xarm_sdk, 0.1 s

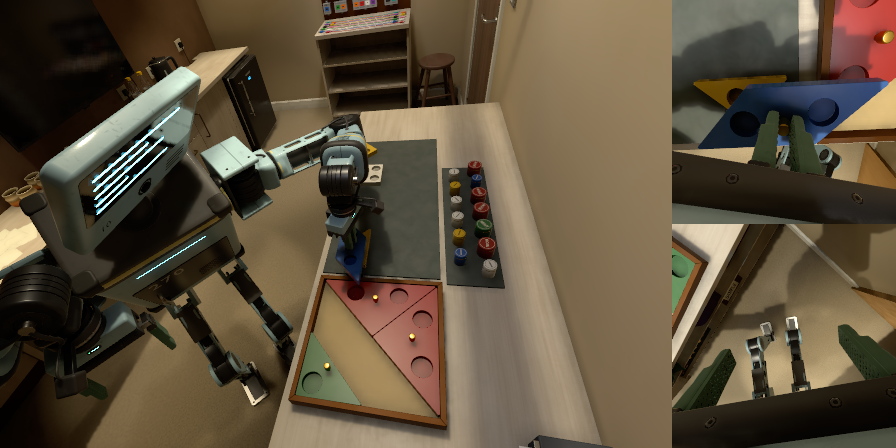R 413 -128 274, 0 0 -100, 0 -100 0, 110. L 361 374 119, 0 0 -100, 40 -92 0, 13. Base. Camera 850 71 767, -62 35 -70, 62 76 -17
right.set_servo_cartesian([412.9, -128.3, 273.7, 180.0, 0.0, -0.1])
right.set_gripper_position(850)
left.set_servo_cartesian([360.8, 374.4, 118.8, -179.9, 0.0, 23.6])
left.set_gripper_position(100)
base.move(0.0, 0.0, 0.0)

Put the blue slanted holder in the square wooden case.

right.set_servo_cartesian([412.9, -128.4, 273.7, 180.0, 0.0, -0.1])
left.set_servo_cartesian([389.5, 331.6, 119.8, -180.0, -0.1, 23.5])
left.set_gripper_position(0)
base.move(-0.1, 0.1, 0.0)
